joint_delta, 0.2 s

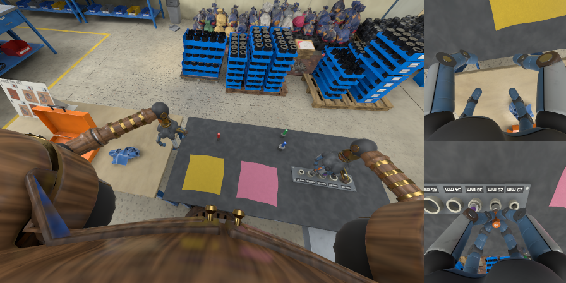R joints 96 66 -108 102 62 -79 -31, 482 -593 919, 0 0 -100, 72 70 0, 11, tips 0 -13 178, 16 0 178, 0 17 179, -15 0 178. L joints 74 62 -108 116 57 -88 82, 534 328 949, 0 1 -100, -82 -57 -1, 110, tips 0 65 179, 65 0 179, 0 -65 179, -65 0 179. Torso joints 516. Base. Camera 102 9 1744, 50 8 -86, 15 -99 0

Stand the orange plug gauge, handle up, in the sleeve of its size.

R503496497497496506497489t500515490i477503486m499472482r525502484 L500500500500500500500501t500500500i500500500m500500500r500500500 B500500500
